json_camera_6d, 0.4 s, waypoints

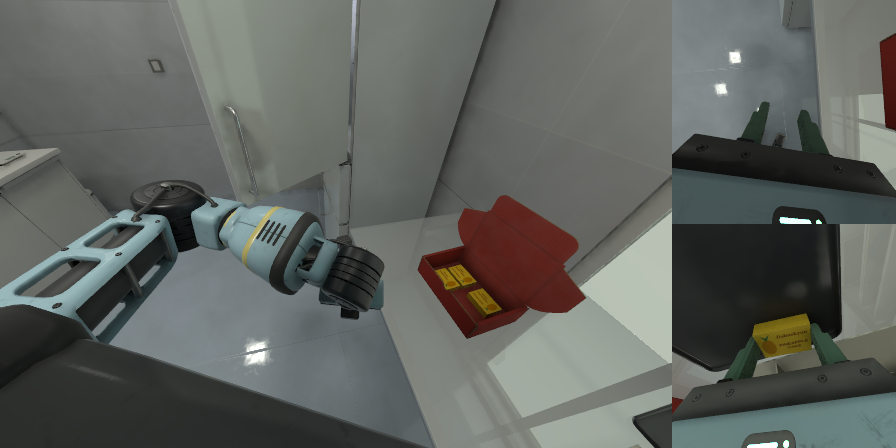R 664 473 322, -28 74 61, 5 65 -76, 68. L 31 168 497, 3 45 89, 99 7 -7, 41. Base. Head 14 40. Camera 594, 0 -76 -65
{"right": {"position": [0.664, 0.473, 0.322], "rotation": [0.958, 0.185, 0.219, 0.049, 0.649, -0.760], "gripper": 0.068}, "left": {"position": [0.031, 0.168, 0.497], "rotation": [0.098, -0.891, 0.443, 0.995, 0.073, -0.073], "gripper": 0.041}, "base": [0.000, 0.000, 0.000], "head": [0.245, 0.705]}

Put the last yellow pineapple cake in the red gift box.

{"right": {"position": [0.645, 0.404, 0.326], "rotation": [0.889, 0.319, 0.329, 0.027, 0.679, -0.733], "gripper": 0.067}, "left": {"position": [0.031, 0.168, 0.497], "rotation": [0.098, -0.891, 0.443, 0.995, 0.073, -0.073], "gripper": 0.041}, "base": [0.000, 0.000, 0.000], "head": [0.247, 0.705]}
